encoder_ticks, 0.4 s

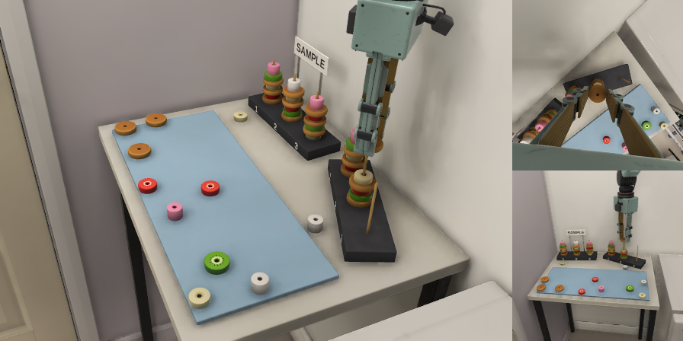R joints 71 51 78 1 51 69, 332 -877 171, 1 1 -100, -64 77 0, 47. Torso joints 222. Camera -300 -356 659, 73 -36 -58, -42 -90 2
2858,2632,2933,2056,2628,2828,47,222

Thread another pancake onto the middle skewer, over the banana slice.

2856,2634,2937,2049,2621,2834,46,222
